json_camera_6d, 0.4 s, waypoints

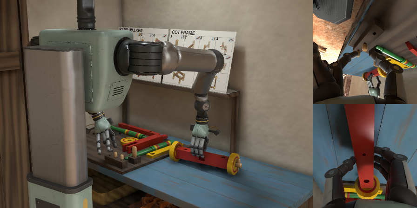R 214 231 1891, 0 97 25, -54 21 -81, 39, tips 0 -30 145, 23 27 146, 0 27 146, -23 27 146. L -207 201 1870, 41 91 11, 23 -22 95, 32, tips 0 26 145, 23 -102 129, 0 -24 147, -23 -99 133. Base. Camera 731, 0 -97 -23
{"right": {"position": [0.214, 0.231, 1.891], "rotation": [0.841, 0.134, -0.525, -0.542, 0.210, -0.814], "gripper": 0.039, "thumb": [0.000, -0.030, 0.145], "index": [0.023, 0.027, 0.146], "middle": [0.000, 0.027, 0.146], "ring": [-0.023, 0.027, 0.146]}, "left": {"position": [-0.207, 0.201, 1.870], "rotation": [-0.882, 0.361, 0.303, 0.235, -0.221, 0.947], "gripper": 0.032, "thumb": [0.000, 0.026, 0.145], "index": [0.023, -0.102, 0.129], "middle": [0.000, -0.024, 0.147], "ring": [-0.023, -0.099, 0.133]}, "base": [0.000, 0.000, 0.000]}

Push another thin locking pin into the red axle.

{"right": {"position": [0.214, 0.230, 1.890], "rotation": [0.840, 0.137, -0.525, -0.543, 0.210, -0.813], "gripper": 0.025, "thumb": [0.000, -0.005, 0.136], "index": [0.023, 0.014, 0.143], "middle": [0.000, 0.014, 0.142], "ring": [-0.023, 0.014, 0.143]}, "left": {"position": [-0.203, 0.211, 1.871], "rotation": [-0.883, 0.361, 0.300, 0.230, -0.225, 0.947], "gripper": 0.032, "thumb": [0.000, 0.026, 0.145], "index": [0.023, -0.102, 0.129], "middle": [0.000, -0.024, 0.147], "ring": [-0.023, -0.103, 0.128]}, "base": [0.000, 0.000, 0.000]}
